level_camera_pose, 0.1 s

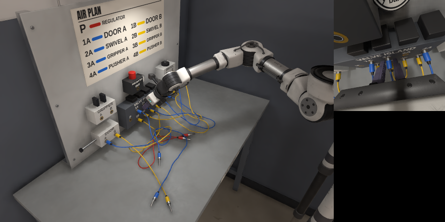R -94 626 938, -52 78 35, 56 0 83, 22. Base. Camera 1576, 0 57 82, 100 0 0
R476657484448578535556500583022 B500500500

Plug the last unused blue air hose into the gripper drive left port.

R478654483447578534554500584024
